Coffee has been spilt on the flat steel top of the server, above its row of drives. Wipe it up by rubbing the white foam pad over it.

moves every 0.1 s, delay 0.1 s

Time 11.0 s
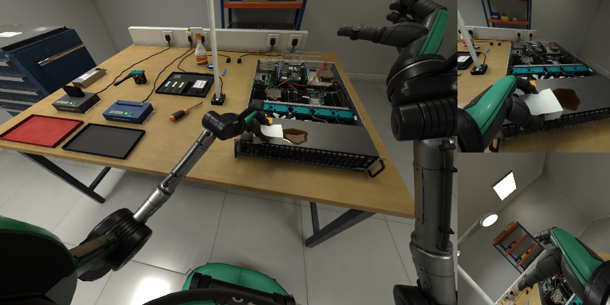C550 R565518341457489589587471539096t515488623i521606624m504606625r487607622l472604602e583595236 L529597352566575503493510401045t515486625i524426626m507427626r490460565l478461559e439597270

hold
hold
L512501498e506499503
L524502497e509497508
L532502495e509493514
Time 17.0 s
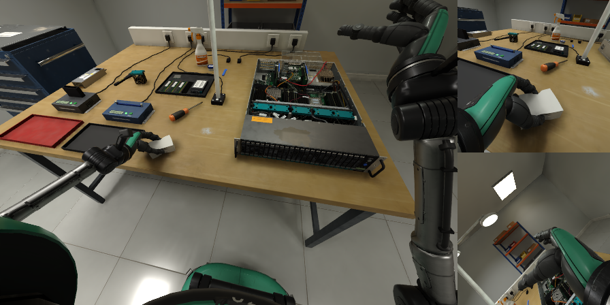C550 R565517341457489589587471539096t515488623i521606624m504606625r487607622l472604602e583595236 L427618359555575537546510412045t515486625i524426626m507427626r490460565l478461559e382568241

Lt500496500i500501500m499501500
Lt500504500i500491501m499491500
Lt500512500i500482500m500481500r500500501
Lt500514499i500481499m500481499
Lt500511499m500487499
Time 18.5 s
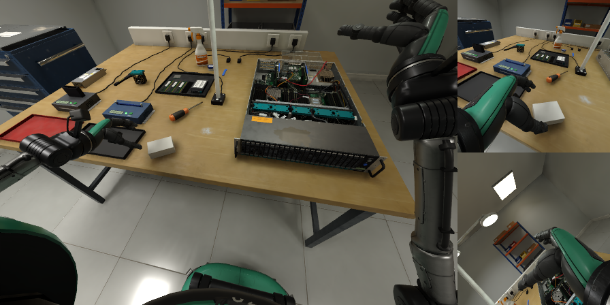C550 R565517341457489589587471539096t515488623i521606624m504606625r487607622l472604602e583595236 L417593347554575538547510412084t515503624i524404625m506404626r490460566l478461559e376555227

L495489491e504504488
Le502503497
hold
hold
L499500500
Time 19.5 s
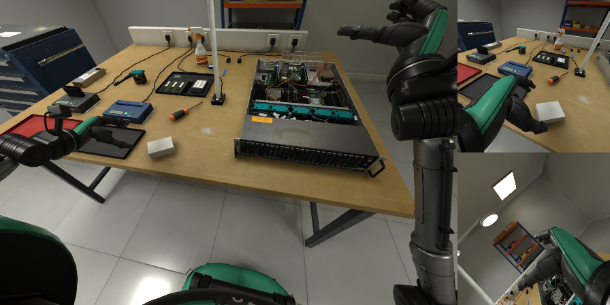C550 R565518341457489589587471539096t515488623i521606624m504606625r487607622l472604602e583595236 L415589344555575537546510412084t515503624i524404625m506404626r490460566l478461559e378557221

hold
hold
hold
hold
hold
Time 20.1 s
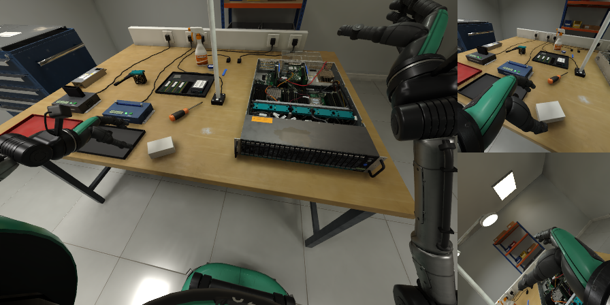C550 R565518341457489589587471539096t515488623i521606624m504606625r487607622l472604602e583595236 L415589344555575537546510412084t515503624i524404625m506404626r490460566l478461559e378557221

done
